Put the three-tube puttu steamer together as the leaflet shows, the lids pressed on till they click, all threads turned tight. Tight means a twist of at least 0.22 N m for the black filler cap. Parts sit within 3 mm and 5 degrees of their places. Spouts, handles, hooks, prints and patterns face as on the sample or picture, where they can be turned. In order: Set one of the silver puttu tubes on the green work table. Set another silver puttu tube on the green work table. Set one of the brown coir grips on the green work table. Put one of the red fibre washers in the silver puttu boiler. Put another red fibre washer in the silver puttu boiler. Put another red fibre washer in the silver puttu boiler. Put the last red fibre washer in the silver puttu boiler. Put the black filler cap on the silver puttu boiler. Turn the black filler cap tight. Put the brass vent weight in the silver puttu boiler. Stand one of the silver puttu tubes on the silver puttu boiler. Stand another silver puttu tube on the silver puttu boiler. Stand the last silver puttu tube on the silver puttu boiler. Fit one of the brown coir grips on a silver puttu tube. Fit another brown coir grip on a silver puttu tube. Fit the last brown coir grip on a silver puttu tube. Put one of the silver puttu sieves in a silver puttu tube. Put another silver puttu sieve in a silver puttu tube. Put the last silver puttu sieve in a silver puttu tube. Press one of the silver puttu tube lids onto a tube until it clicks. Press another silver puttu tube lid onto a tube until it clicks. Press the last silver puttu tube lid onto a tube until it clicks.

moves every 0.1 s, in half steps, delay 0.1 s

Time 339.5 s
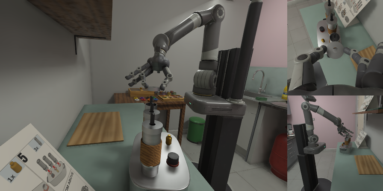C514 R517526404484575436403499524051t500462676i530625656m500536676r470625656e609427480

hold
hold
hold
R496502482498500500500
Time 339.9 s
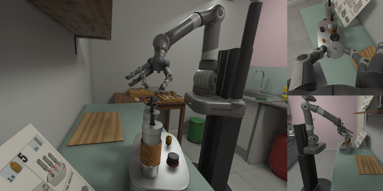C514 R518526404484575435403499523051t500462676i530625656m500536676r470625656e609427480

R492502465494500501500
R489502455492500501500
R489502453492500501500
R489502453492500501500
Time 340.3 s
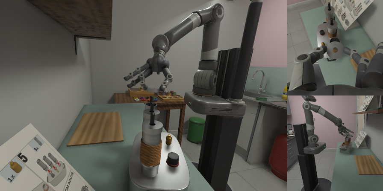C514 R516526397484572433403500523051t500462676i530625656m500536676r470625656e606427477

R491504455492500501500
R493512467
R496520480
R499528492498500502500
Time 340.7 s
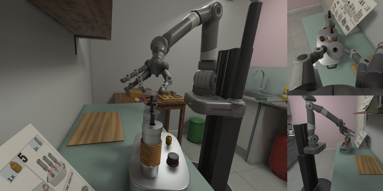C514 R514528387484569430403501523051t500462676i530625656m500536676r470625656e601427471

R500532502
R501530506
R501524506
R500516504
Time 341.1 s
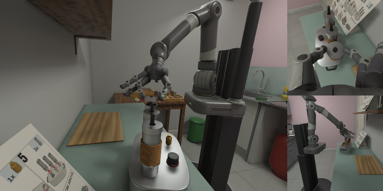C514 R514534387484569429403500523051t500462676i530625656m500536676r470625656e597427467

R502512500
R500506498
R500502496
R499500494
